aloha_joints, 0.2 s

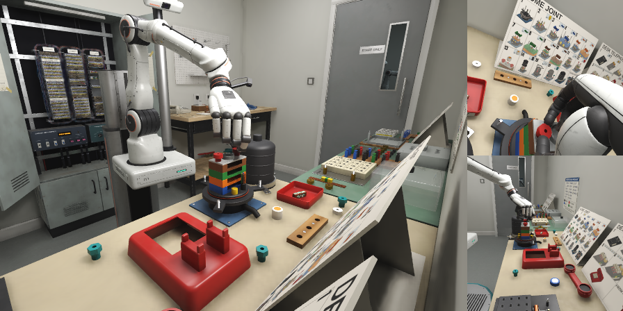R joints -16 -4 118 -48 45 47, 588 89 166, 2 -1 -100, 94 -33 2, 9, tips 24 45 155, 25 89 156, 9 62 105, -14 57 93, -30 55 84. Torso joints 465. Base. Camera 1123 -361 361, -74 61 -29, 63 77 1
[-0.287, -0.063, 2.066, -0.831, 0.779, 0.828, 0.07, 0.024, 0.045, 0.155, 0.025, 0.089, 0.156, 0.009, 0.062, 0.105, -0.014, 0.057, 0.093, -0.030, 0.055, 0.084, 0.465, 0.000, 0.000, 0.000]

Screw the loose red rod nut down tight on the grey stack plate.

[-0.355, -0.002, 2.001, -0.998, 1.005, 1.088, 0.04, 0.025, 0.046, 0.153, 0.026, 0.084, 0.155, 0.009, 0.062, 0.103, -0.014, 0.057, 0.091, -0.030, 0.056, 0.082, 0.465, 0.000, 0.000, 0.000]
